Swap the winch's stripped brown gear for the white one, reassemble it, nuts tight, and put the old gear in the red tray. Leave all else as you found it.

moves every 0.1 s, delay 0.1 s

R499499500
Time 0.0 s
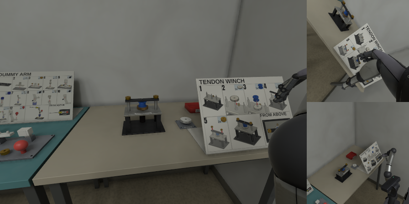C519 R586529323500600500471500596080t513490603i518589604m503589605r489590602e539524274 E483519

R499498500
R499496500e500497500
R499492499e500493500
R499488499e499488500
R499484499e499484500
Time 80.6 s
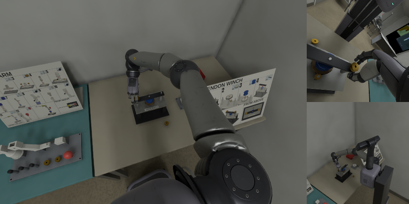C557 R477644347501600497480497402038t513514604i520564605m505564605r492534555e525576322 E476557

R500498498501571498500
R499498497502558500500
R499498497504542501500
R499499497504524501500
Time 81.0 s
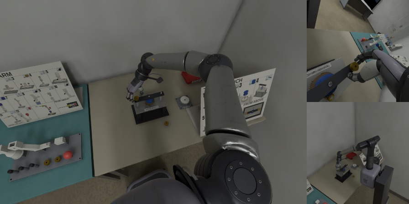C557 R477644347502600497417499445038t513514604i520564605m505564605r492534555e546570321 E476557

hold
hold
hold
hold
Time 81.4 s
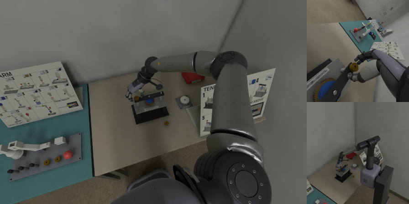C557 R477644347500600500407500463038t513514604i520564605m505564605r492534555e551567320 E476557

R499499499500498500500t500504500i500497500m500496500
R499499499500497500500t500512500i500489500m500488500
R499499499500495500500t500512500i500489500
R500499499500494500500t500502500i500499500m500499500
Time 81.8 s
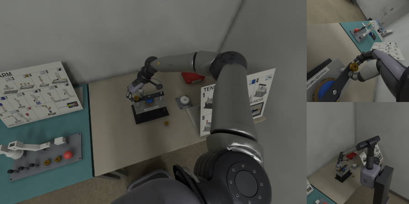C557 R477644347500600500408500462025t513520605i520558605m505558605r492534555e551567320 E476557

R500499499500493500500t501507498i499498499m500498498r500500499
R500500498500489500500t501515495i499494498m500494497r500500497
R499500498500472500500t502520493i498490497m500490496
R499499499500451500500i499491498
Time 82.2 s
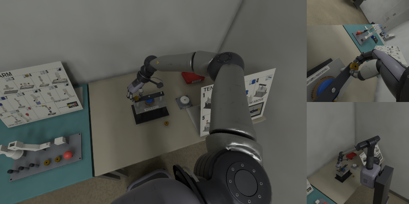C557 R477644347500600500412500453019t513525604i520556605m505556605r492534554e550568320 E476557

R499499499500435500500t501515495i499493498m500492497r500500498
R499499498500428500500t500512497i499494499m500492498r500500498
R499499498500426500500t499514495i499493498r500500498
R499499498500425500500t499516495i499492498m499491497r500500498
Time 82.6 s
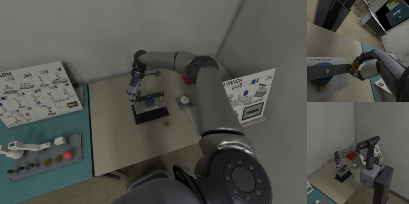C557 R477644347500600500461500408018t514525604i520556605m505556605r492534551e535573322 E476557

R499499498500425499500t500518494r500500498
R499499498500425499500t500518494i499492498m500491496r500500498
R499499498500425499500r500501498
R500499498500425499500
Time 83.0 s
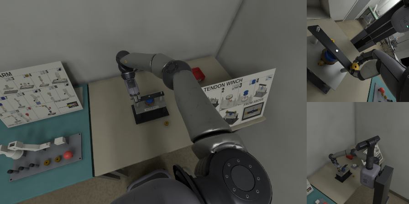C557 R477644347499600500542500409017t514525604i520555605m505555604r492534549e517576320 E476557

R500499499501424499500
R500499499501424499500
R500499499501424499500t499518494r500501499
R500499499500425499500
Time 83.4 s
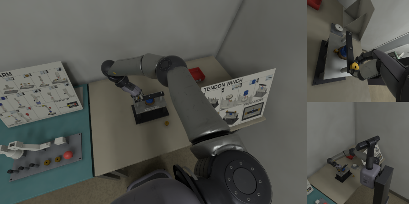C557 R477644347500600500596500470017t514525604i520555605m505555604r492535548e512570319 E476557

R501499499500425500500
R501499499500425500500
R501499499500425500500
R500499499500425500500
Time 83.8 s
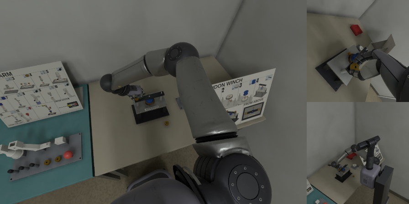C557 R477644347500600500586500551017t513524604i520554605m505555604r492536547e517561320 E476557

R500499500500425500500
R500499500500425500500
R500499500500426500500
R500499499500429500500
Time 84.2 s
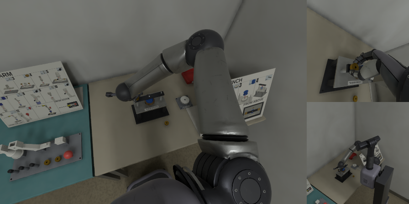C557 R477644347500600500520500598017t513524604i520554605m505555604r492536547e529553320 E476557

R500499499500448500500e537495496
hold
R500500500
hold
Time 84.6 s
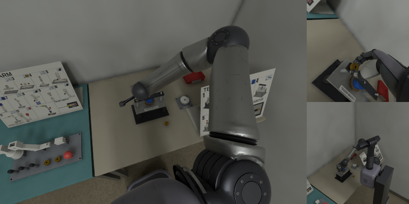C557 R477644346500600500465500594017t513524604i520554605m505555604r492536547e541550318 E476557

Rt499513496i500497499m500495499
hold
hold
R500499501499503500500t499510497i499497499
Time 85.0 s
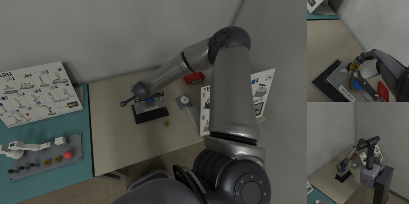C557 R477644347500600500465500594018t513524604i520555605m506556605r492536547e542550318 E476557

R499498501497510499500t500503499i499499500m500498499
R499498501497529499500t500499500i500501500m500501500
R499499501498549499500t500498500i500502500m500502500
R499499499499564498500t500498500i500503500m500504500
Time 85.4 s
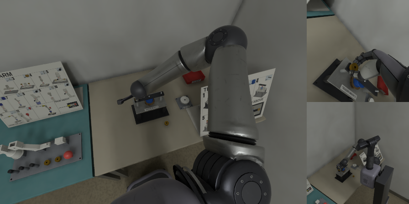C557 R477644347500600497481503598021t513522604i520556605m506556605r492536547e540550318 E476557

R499499498500571498500t501497500i500504500m500505500
R498499498501573497500t501493500i500507500m500507500r500499504
R499499498501574497500t501493500
R499499497500574497500t500495500i500505500r500499504
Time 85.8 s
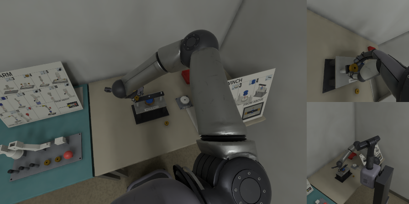C557 R477644348499600497555503584032t513517604i520561605m506562605r492535549e526553319 E476557

R499499497500573497500t500499500r500499505
R499499497500573497500
R499500497500573497500
R499500498500573497500r500500502
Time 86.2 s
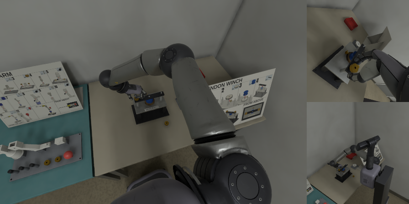C557 R477644347500600497599500517038t513514604i520564605m506564605r492534554e514561319 E476557

R499499498500573498500
R500499499500573498500
R500499499500573498500
R501499499500573498500
